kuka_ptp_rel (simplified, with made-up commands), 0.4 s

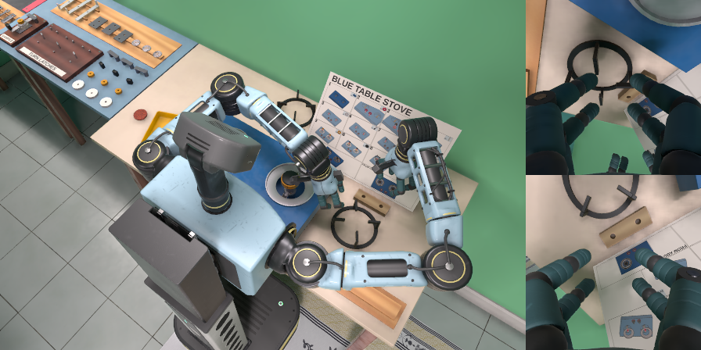R joints 106 63 -89 107 102 -103 -15, 441 -279 165, -1 1 -100, 49 87 1, 43, tips 18 -30 131, 19 30 131, -19 29 131, -19 -29 131. L joints 97 -1 -84 104 -98 80 138, 327 -168 128, 19 -32 -93, 86 51 0, 32, tips 19 24 131, 19 -23 131, -19 -24 131, -19 24 131. Torso joints 580. Base. Camera -208 -353 1120, 41 34 -85, 60 -80 -3

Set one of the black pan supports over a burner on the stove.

R: GRIP(43.8)
L: PTP_REL {A1 -2.23, A2 -3.54, A3 -4.16, A4 -1.63, A5 -4.87, A6 -3.39, A7 2.66}
L: GRIP(31.8)
